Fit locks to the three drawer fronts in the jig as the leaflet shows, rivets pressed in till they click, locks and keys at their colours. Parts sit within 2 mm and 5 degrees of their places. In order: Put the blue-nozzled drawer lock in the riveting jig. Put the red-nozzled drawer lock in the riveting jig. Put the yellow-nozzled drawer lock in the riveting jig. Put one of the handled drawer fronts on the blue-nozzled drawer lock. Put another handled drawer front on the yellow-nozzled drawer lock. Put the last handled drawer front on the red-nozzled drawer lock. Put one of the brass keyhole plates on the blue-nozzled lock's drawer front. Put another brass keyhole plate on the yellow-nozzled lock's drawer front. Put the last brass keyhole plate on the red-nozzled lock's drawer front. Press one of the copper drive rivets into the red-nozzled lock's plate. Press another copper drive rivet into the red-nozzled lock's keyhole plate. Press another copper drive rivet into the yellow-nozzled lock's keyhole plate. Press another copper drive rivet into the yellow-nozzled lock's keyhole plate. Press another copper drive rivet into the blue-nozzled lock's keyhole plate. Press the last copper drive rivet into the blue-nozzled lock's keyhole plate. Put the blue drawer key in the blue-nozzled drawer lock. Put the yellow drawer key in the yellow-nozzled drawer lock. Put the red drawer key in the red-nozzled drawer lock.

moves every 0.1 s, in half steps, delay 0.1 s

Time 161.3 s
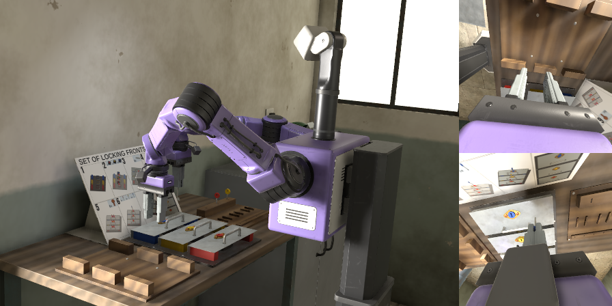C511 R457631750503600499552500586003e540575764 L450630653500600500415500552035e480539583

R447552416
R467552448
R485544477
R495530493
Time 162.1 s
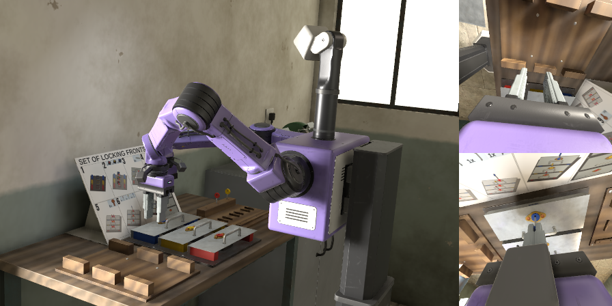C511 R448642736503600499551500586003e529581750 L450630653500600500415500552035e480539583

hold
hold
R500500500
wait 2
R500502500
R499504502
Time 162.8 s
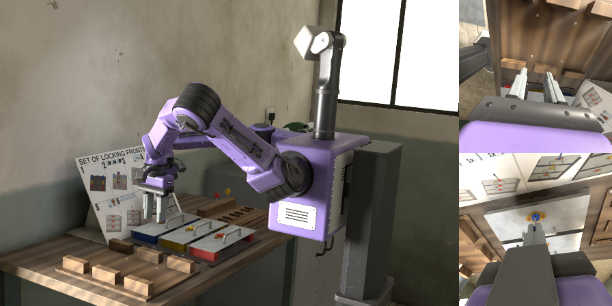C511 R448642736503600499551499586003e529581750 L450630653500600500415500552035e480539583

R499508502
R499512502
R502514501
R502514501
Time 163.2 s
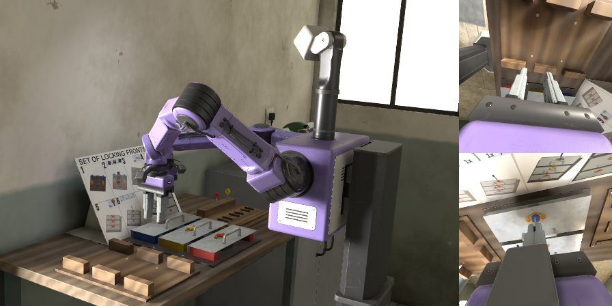C511 R448644736503600499551500586003e529582749 L450630653500600500415500552035e480539583

R502514501
R500516500
R500516500
R501516498
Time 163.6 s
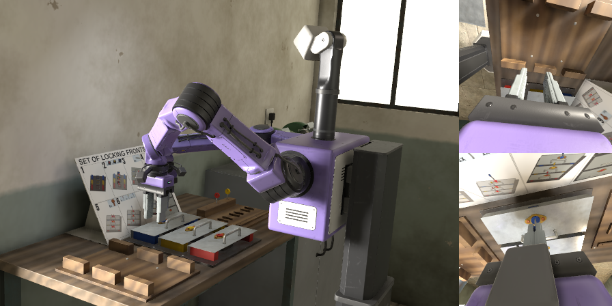C511 R448646736503600499551499586003e529583749 L450630653500600500415500552035e480539583

R501514498
R500514500
R500510500
hold
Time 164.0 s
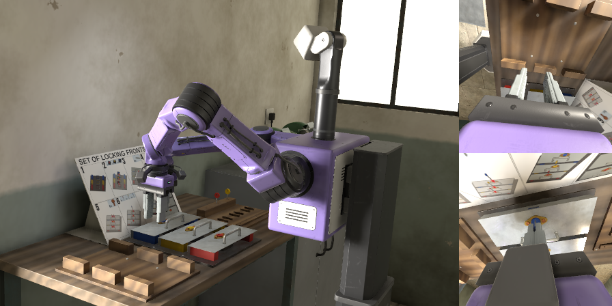C511 R448649736503600499551499586003e529584749 L450630653500600500415500552035e480539583

hold
hold
R500500500498500499519
hold
hold
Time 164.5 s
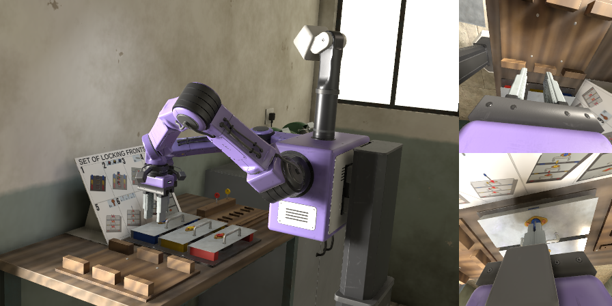C511 R448649736503600499551500586008e529584749 L450630653500600500415500552035e480539583

hold
R500494500
R502470501e502494505
R504440506
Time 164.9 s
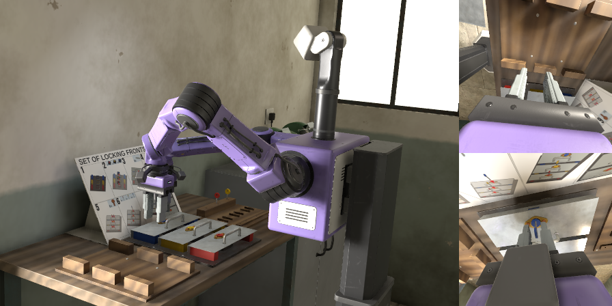C511 R448649736503600498551500586022e529584749 L450630653500600500415500552035e480539583

R516404526
R534388554502500501500
R557402588e561448576
R576430617e578468591
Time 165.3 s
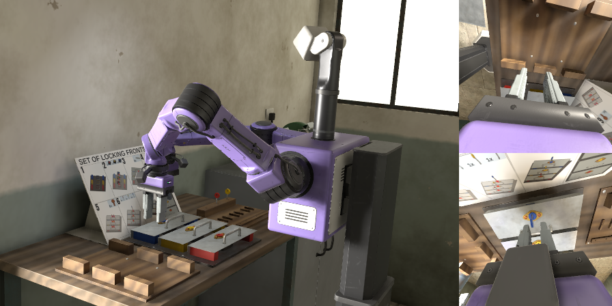C511 R450637739503600499551500586022e531578753 L450630653500600500415500552035e480539583

R587458636500500500500e591486596
R591474647e599494589
R593482648500500500500e596498578
R593484648e593498565
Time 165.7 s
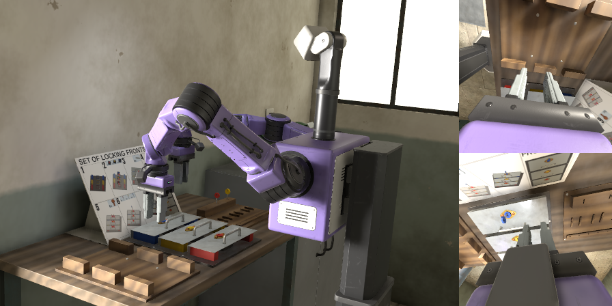C511 R462627760502600499551500586022e545574768 L450630653500600500415500552035e480539583

R593486646e591504556
R594486649500500500500e588508548
R593486648
R593486648
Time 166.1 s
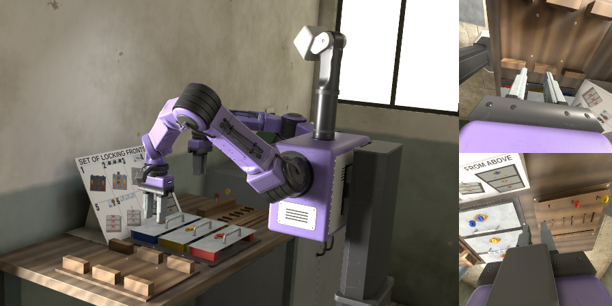C511 R477624784501600499551500586022e560575778 L450630653500600500415500552035e480539583

R592486645e563506522
R593494643502500501500e555510520
R587524636e546520516
R577560620e536532513
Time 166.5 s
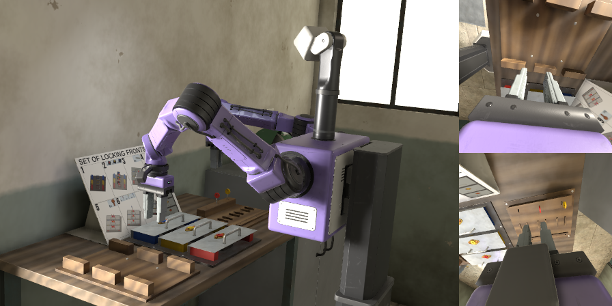C511 R492622808501600499551501586022e572576783 L450630653500600500415500552035e480539583

R554608584
R532634549
R514632522
R504610506
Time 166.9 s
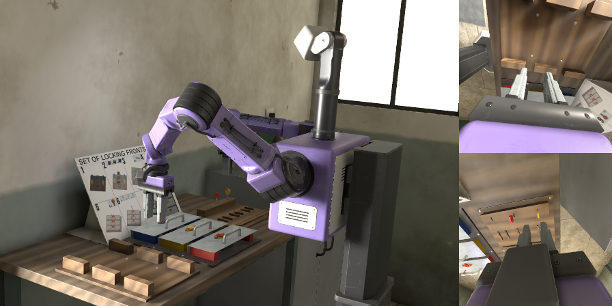C511 R503636824500600499551501586022e576582784 L450630653500600500415500552035e480539583

R500576500
R499550497
R498528499502500501500
R498516499
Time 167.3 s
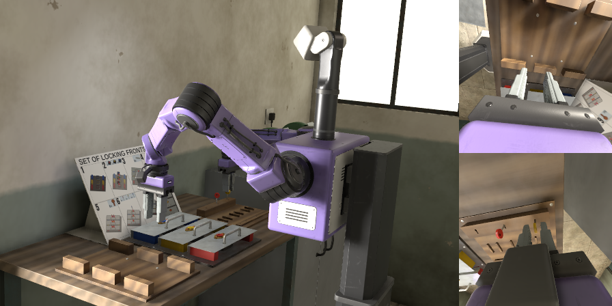C511 R503651825501600499551500586022e576586784 L450630653500600500415500552035e480539583

R500508500
hold
hold
hold
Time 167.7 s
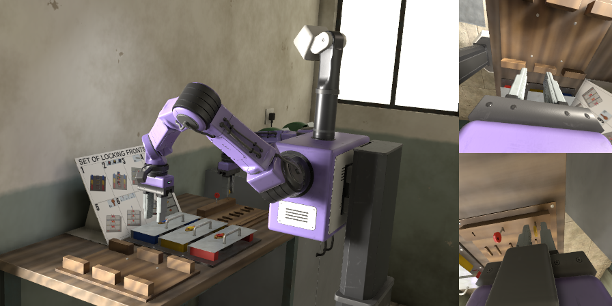C511 R503653825500600500551500586022e576587784 L450630653500600500415500552035e480539583

hold
R500500500500500500478
hold
hold
hold
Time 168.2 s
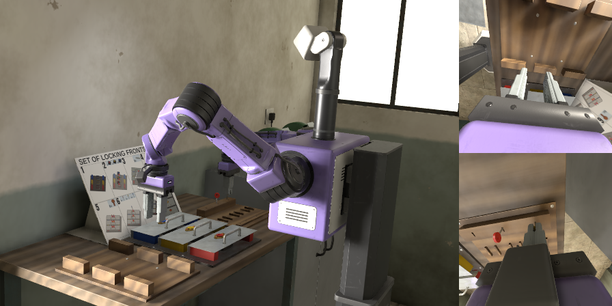C511 R503653825500600500551500586003e576587784 L450630653500600500415500552035e480539583

R500494500
R500470500e504496500
R500438500e508486502
R499394497e509470500
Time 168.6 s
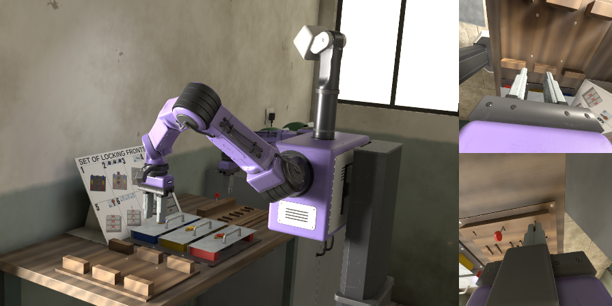C511 R503651825500600500551500586003e576587784 L450630653500600500415500552035e480539583

R498362490
R491350464
R482366433
R470408394499500497500
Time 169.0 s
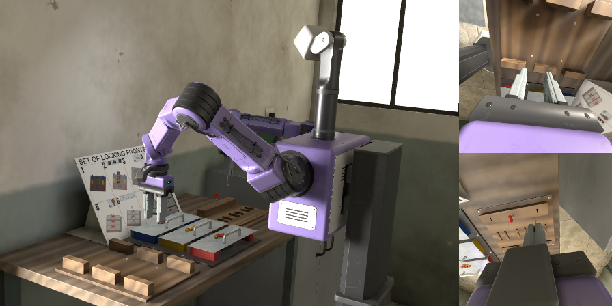C511 R502630822500600500551500586003e577581785 L450630653500600500415500552035e480539583

R459450364e495476497
R454486344497500496500e488490497
R453506337e480494495
R452514334e470494492
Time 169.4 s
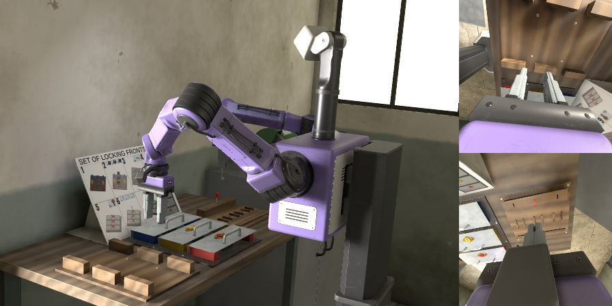C511 R496621801501600500552499586003e577575784 L450630653500600500415500552035e480539583

R452516334496500498500e455488487
R451516331e446488483
R451516331e435488477
R451518331496500498500e427490471
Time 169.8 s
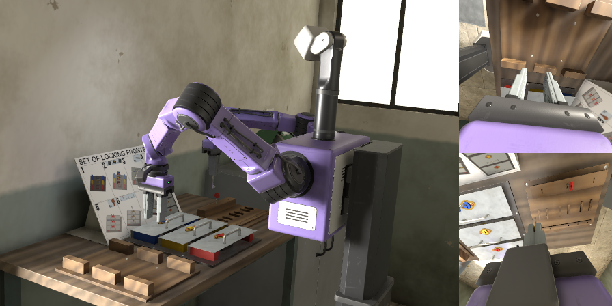C511 R488624774502600500552499586003e571574783 L450630653500600500415500552035e480539583

R452518334e424488465
R452518334e415492456
R453520337498500499500e412492448
R454532339e408504442
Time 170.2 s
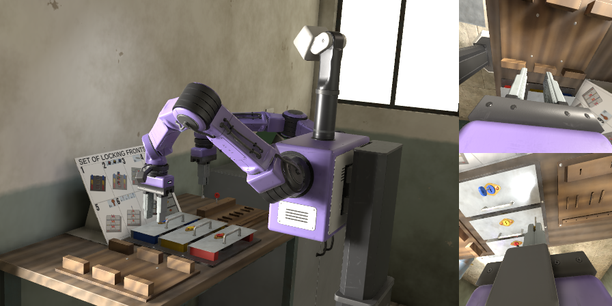C511 R480627747503600499552500586003e559572777 L450630653500600500415500552035e480539583

R457548352498500499500e414514440
R467562386e432526451
R478568427
R491558464
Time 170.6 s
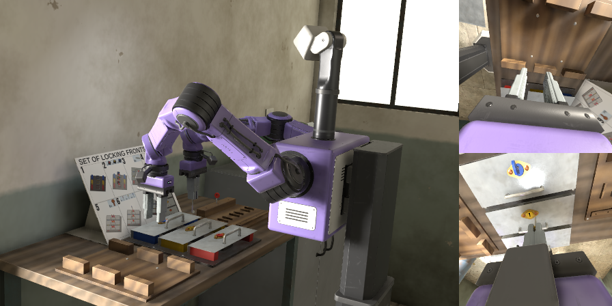C511 R473634724504600499552499586003e545573767 L450630653500600500415500552035e480539583

R498544486
R500526496
R500516500
hold
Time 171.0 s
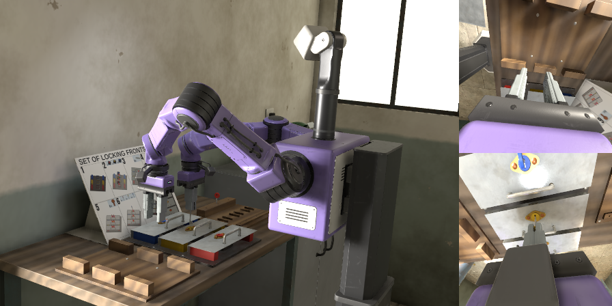C511 R472641721504600498552500586003e542576765 L450630653500600500415500552035e480539583

R500504500
hold
hold
hold
R500500500
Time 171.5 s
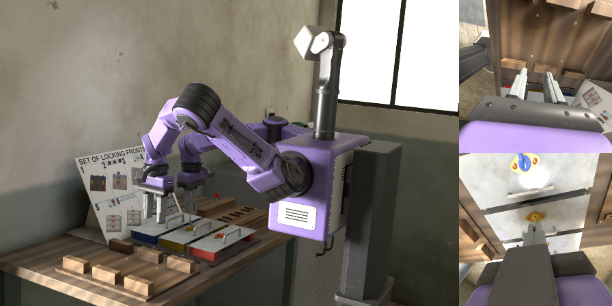C511 R472642721503600498552500586003e542577765 L450630653500600500415500552035e480539583

R500504500499498497500
R500506500
R500510500
R500512500
R500514500
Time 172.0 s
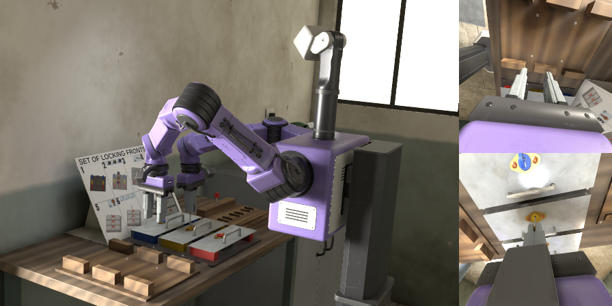C511 R472643721505600498551500586003e541577765 L450630653500600500415500552035e480539583

R500516500
R500516500
R500516500e498516499
R500514500 Le502500501
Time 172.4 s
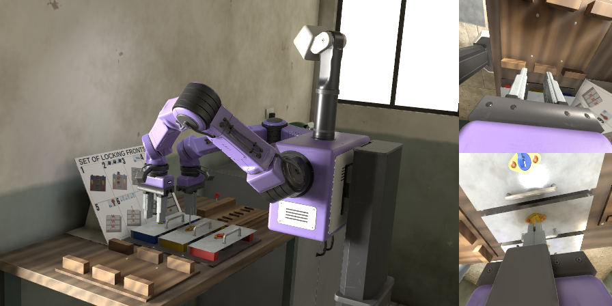C511 R472645721505600498551500586003e541578765 L450630653500600500415500552035e480539583

R500514500
R500514500
R502514501
hold
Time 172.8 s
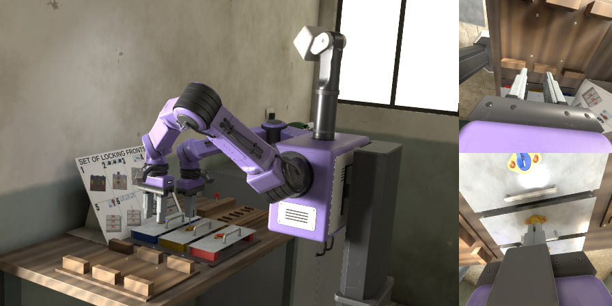C511 R472648721505600498551500586003e541580765 L450630653500600500415500552035e481539583

R500504500
hold
hold
R500500500498500499519
